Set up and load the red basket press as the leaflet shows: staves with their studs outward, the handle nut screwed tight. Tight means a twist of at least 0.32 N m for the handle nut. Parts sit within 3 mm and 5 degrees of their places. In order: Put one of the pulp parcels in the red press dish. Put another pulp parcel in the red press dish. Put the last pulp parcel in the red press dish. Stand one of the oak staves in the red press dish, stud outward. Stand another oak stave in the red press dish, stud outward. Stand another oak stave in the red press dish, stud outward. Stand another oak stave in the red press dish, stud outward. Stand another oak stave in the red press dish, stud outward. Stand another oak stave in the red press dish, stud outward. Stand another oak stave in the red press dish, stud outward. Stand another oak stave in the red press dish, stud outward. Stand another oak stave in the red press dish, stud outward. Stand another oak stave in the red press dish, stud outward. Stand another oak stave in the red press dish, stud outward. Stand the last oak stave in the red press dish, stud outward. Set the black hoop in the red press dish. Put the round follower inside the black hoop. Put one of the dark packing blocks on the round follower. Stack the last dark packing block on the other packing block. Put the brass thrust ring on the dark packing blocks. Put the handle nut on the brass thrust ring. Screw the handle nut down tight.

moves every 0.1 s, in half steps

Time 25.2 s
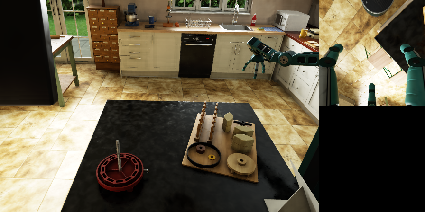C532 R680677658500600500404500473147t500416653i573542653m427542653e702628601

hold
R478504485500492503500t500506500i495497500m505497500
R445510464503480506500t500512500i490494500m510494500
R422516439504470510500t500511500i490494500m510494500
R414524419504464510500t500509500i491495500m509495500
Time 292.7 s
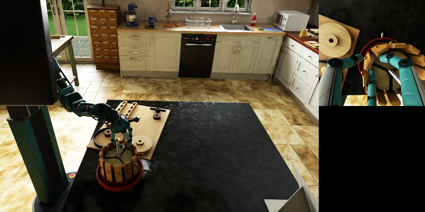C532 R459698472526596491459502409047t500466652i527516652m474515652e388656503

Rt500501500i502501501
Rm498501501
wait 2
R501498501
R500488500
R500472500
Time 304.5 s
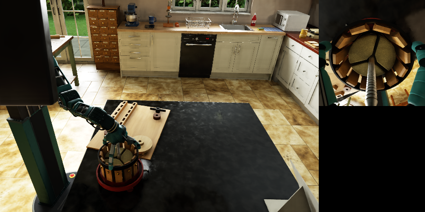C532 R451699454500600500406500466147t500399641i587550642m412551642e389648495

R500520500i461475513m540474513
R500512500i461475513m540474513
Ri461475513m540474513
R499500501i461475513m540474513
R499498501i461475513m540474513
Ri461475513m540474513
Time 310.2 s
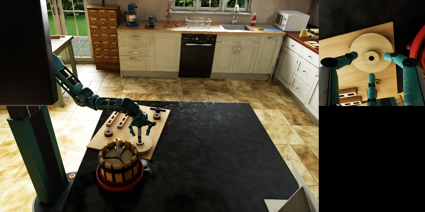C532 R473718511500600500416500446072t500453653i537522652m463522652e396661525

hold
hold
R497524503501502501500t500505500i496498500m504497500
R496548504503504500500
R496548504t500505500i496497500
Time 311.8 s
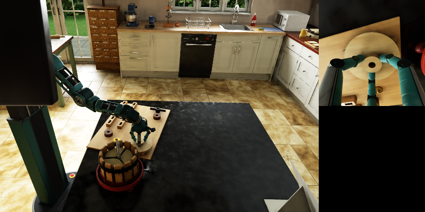C532 R472728512500600501415500448043t500469653i526515653m475514653e396662525

R500500500t500525489i472484484m528484483
Rt500532484i463479475m537479474
R500492500t500530484
R501460499503498503500t500529485
R504424493508498506500m535480476
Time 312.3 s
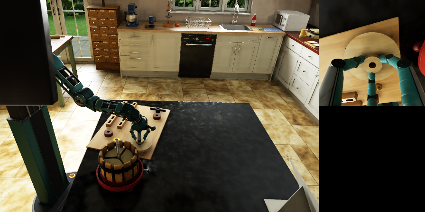C532 R472723512499600502415500447038t500472652i525514652m477513652e396661525

R509398469517498509500i463479475
R509390446525498512500
R510386435524500507500
R508386434516502502500
R507386435511506497500
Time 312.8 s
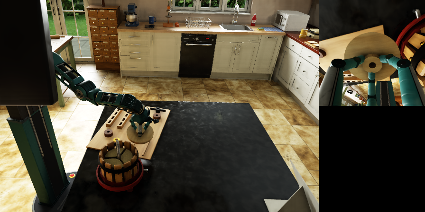C532 R475695498494598519415505448038t500472652i525514652m477513652e405644511

R501386435507508496500
R493390432503508494500
R484398426499508493500
R472414416494510494500i463479475m536481476
R458430407489512497500i463479475m536481476
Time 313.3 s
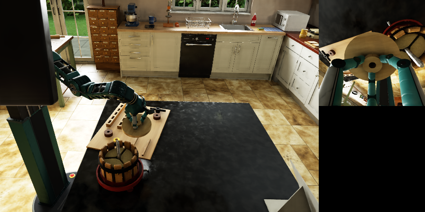C532 R471669478501598519411509455038t500472652i525514652m477513652e404631499

R441456401484514498500i463480475m536481476
R430482404482514501500i463480475m536481476
R426508418480512502500i463480475m536481476
R436518434480512505500i463480475m536482476
R455518460486508505500i463480475m536482476
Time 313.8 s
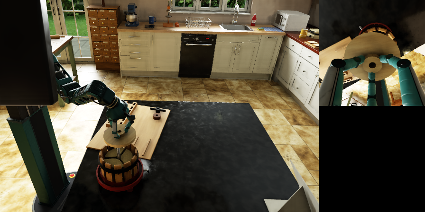C532 R453667456500600502406501465038t500472652i525514652m477513652e395636491

R478510480491504503500i463480475m536482476
R492506494i463480475m536482476
Ri463480475m536482476
Ri463480475m536482476
Ri463480475m536482476
Ri463480475m536482476
Ri463480475m536482476
Ri463480475m536483476
Ri462480475m536483476
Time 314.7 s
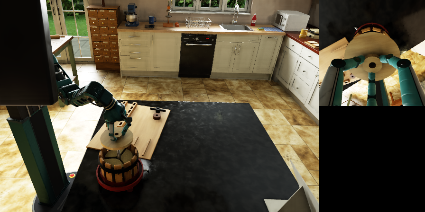C532 R452669454500600500406500466038t500472652i525514652m477513652e393638491

Ri462480475m537483476
R499502501i462480475m537483476
R497508503499500499500i462480475m537483476
R497510503i462480475m537483476
R499510501499500499500i462480475m537483476
R500510500i462480475m537483476
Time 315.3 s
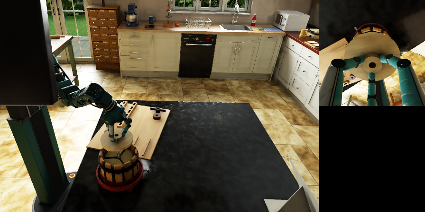C532 R451671455501600499406500466038t500472652i525514652m477513652e392641492

R500510500i462480475m537483476
R499510501i462480475m537484476
Ri462481474m537484476
Ri462481474m537484476
R500498500i462481474m537484476
Ri462481474m537484476
R500502500i462481474m537484476
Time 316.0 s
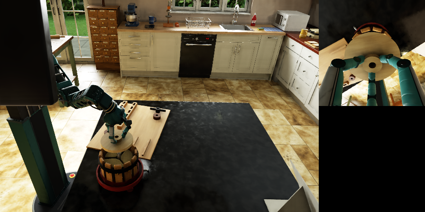C532 R451673455501600499406500466038t500472652i525514652m477513652e392642492

R500512500i462481474m537484476
R500528500i462481474m537484476
R499546501i462481474m537484476
R499560501i462481474m537484476
R499568501i462481474m537484476
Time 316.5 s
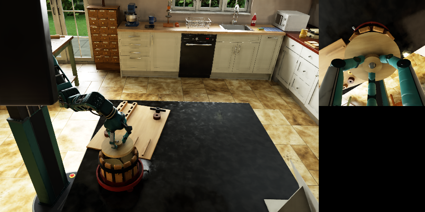C532 R451682455501600499406500466038t500472652i525514652m477513652e390645494

R500564500i462481474m537484476
R500550500i462481474m537484476
R500536500i461481474m537484476
R500528500i461481474m537484477
R499524501i461481474m537484477
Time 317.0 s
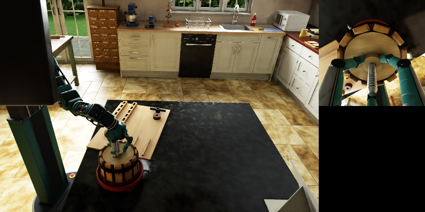C532 R451695455501600499406500466038t500472652i525514652m477513652e389649496

R500516500i461481474m537485477
R500508500t500528486i461481474m537485477
Ri461481474m537485477
Ri461481474m537485477
Ri461481474m537485477
Ri461481474m537485477
R500502500t500520491i471486484m527488486
Rt500506498i491495497m509497497
Rt500499500i501500500m500500501
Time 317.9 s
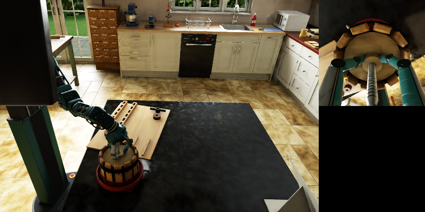C532 R451698455501600499406501466039t500472652i525515652m477513652e389649496

Rt500499500m499501500
R500502500t500499500i501501500m499501500
Rt500498500i501501500m498501500
Rt500494500i505503500m493504500
Rt500487500i511506500m486508500
Rt500484500i518510499m479512500
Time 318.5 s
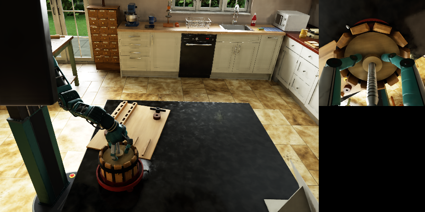C532 R451698455501600499406500466060t500460652i533519652m468518652e388649496

Ri518510499m480512500
Ri510506499m483510499
Ri500500501
Ri496498501m494504500
Rm498501501
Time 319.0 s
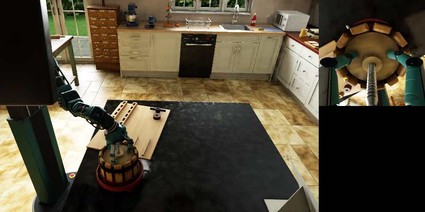C532 R451698455501600499406500466089t500452652i544526652m449530651e388649496

Ri496498500m505497501
Rm508495501
R501492501m509495501
R503460500m509495501
R503428500
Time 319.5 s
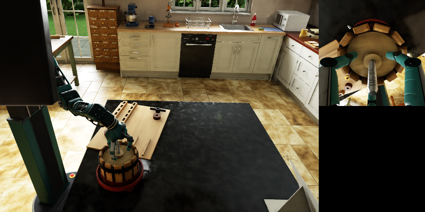C532 R452692455501600499406501466080t500452652i541524652m458524652e389649496

R500406500i501500500m502499500
R497404503497500500500
R493416510493502501500m499500500
R485436525489502503500
R471462550482504501500
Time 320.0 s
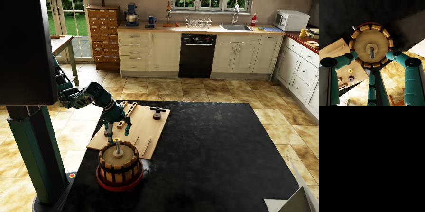C532 R449671458501600492406498467079t500452652i542524652m459524653e391646495

R456488576480506500500
R450520595490508501500
R451544602504506501500
R460568600517504500500
R466582594524504502500
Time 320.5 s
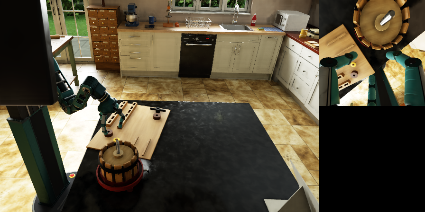C532 R438680483501600492404499472080t500452652i542524652m459524653e383666511

R466588591523502503500
R462586590520498503500
R453582590513496502500
R443574588508496500500
R432568588503494500500
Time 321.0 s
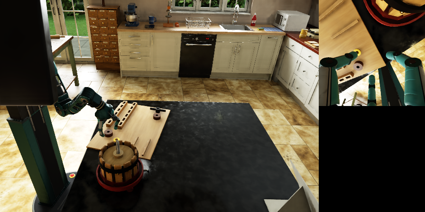C532 R425702507500600504405501470080t500452652i542524652m459524653e366680528

R423560588497492500500
R416552586494490500500
R418542576494490500500
R445526547497492500500
R478510518
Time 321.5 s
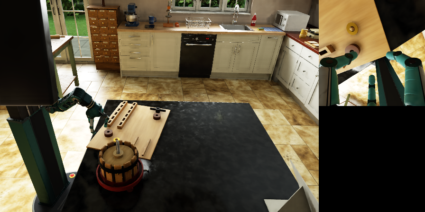C532 R407712524500600500407500463080t500452652i542524652m459524653e341687545

hold
hold
hold
hold
B502500505
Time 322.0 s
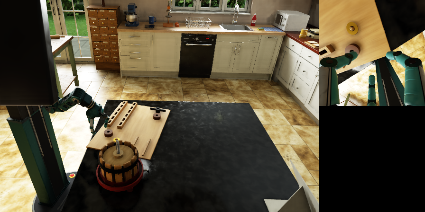C532 R408712524500600500407500463080t500452652i542524652m459524653e341687545

B507500519
B514500537
R506502500 B518501550
B519501553
B516501543
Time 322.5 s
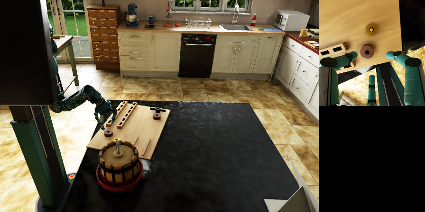C532 R418712535500600500413500451080t500452652i542524652m459524653e348687547

B509500524
hold
R492496497
hold
hold
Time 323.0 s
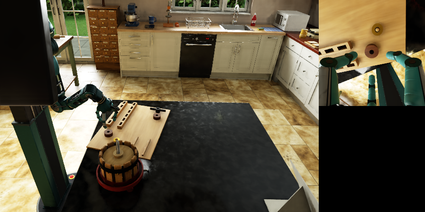C532 R419712538500600500415500447080t500452652i542524652m459524653e351687547

hold
hold
hold
hold
hold
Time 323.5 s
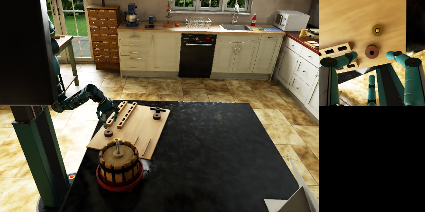C532 R420712538500600500415500447080t500452652i542524652m459524653e351687547

hold
R499542501500516500500
R496576504500528500500
R493560504500522500500
R496520501
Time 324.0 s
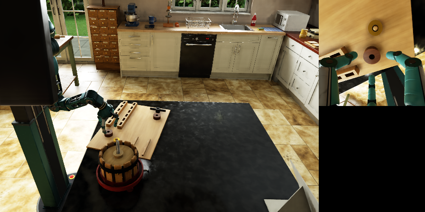C532 R419723539500600500409500460080t500452652i542524652m459524653e344687549

R497502500499502499500
hold
hold
hold
hold
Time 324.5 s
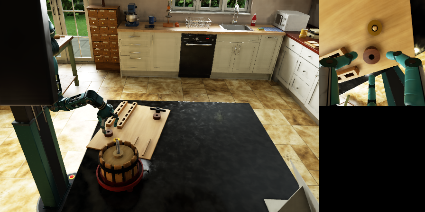C532 R419723539500600500408500460080t500452652i542524652m459524653e343687550

R500500500
hold
hold
hold
hold
R504524499t500505500i496498500m504497500
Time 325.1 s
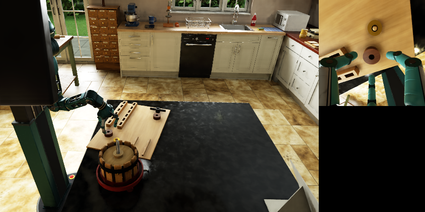C532 R419723539500600500408500460079t500452652i542524652m459524653e343687550

R507546499
R504548499t500505500i496498500
R503534500t500505500i496498500m504497500
R500520500t500505500i496498500m504497500
R500510500t500505500i496498500m504497500
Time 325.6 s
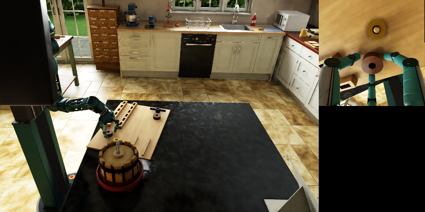C532 R420733538500600500408500460064t500460652i536521652m465520653e342687550

Rt500505500i496498500m505497500
Rt500505500i496498500m505497500
Rt500504500i496498500m505497500
Rt500504500i496498500m505497500
Rt500504500i496498500m505497500
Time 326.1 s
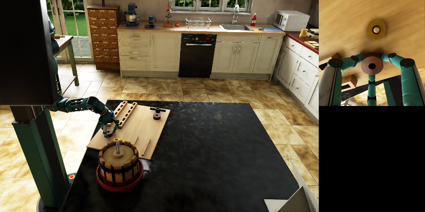C532 R420733538500600500408500460050t500467652i531518652m472516653e342687550

Rt500504500i496498500m505497500
Rt500499500i496498500m500500499
Rt500506498i492496498m509495497
Rt500518493i478487490m523486489
Rt500529487i466481480m535479479
R500494500t500531485i464479477m538478475
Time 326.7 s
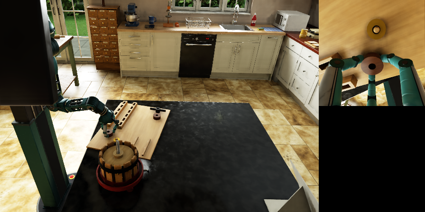C532 R420733538500600500408500460045t500470652i527516652m474515652e342687550

R503464497i465480478
R509432489503502500500t500529486
R522414462504506499500
R534412434504508499500
R540416417504510499500
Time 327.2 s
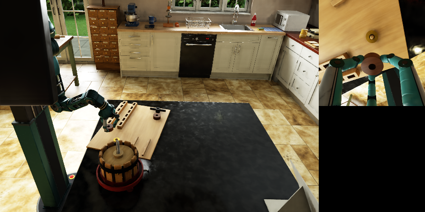C532 R424716531501600502407502463044t500470651i527516651m474515652e352687547

R538418410503512500500
R533420407500514500500
R529422409500514500500
R527424407499516501500
R529424406499516501500
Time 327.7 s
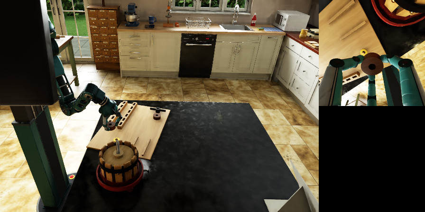C532 R433695507502600503403503475044t500470651i527516651m474515652e374681530

R529424406500518503500
R530424404500518503500
R531428403499520501500
R531432403499520501500
R533440399499520501500
